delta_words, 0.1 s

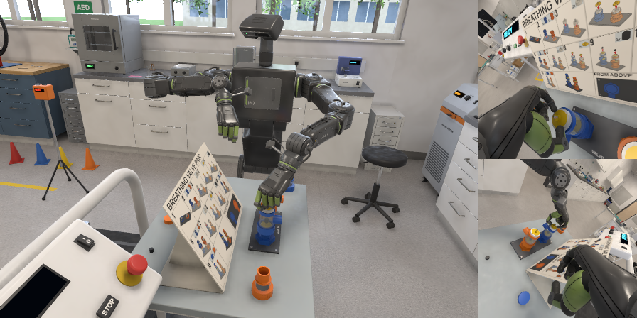R -16 442 1089, 0 100 -1, 27 -1 -96, 7, tips 17 31 107, 18 63 108, 6 43 74, -10 40 66, -22 39 59. L 109 557 822, 2 100 1, 75 -2 67, 17, tips 17 -25 107, 18 -67 108, 6 -45 64, -10 -42 57, -22 -41 52. Base. Camera 692, 1 43 90, 100 -3 0

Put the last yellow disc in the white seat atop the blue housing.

R right 0 close 1t500500500i500500500m500500500r500500500l500500500 L right 0 close 15t499497498i501504498m500500500r500500500l500500500 B500500500
